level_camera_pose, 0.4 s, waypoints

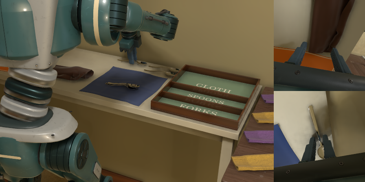R -10 699 1623, 12 97 23, 41 -26 87, 18. L -367 652 1558, 0 100 -1, -38 -1 -92, 60. Base. Camera 719, 0 46 89, 100 -1 0
R498675656512597523541474587018 L408663640500600499462499408060 B500500500

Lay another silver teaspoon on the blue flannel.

R498675656512597523541474587009 L408663639
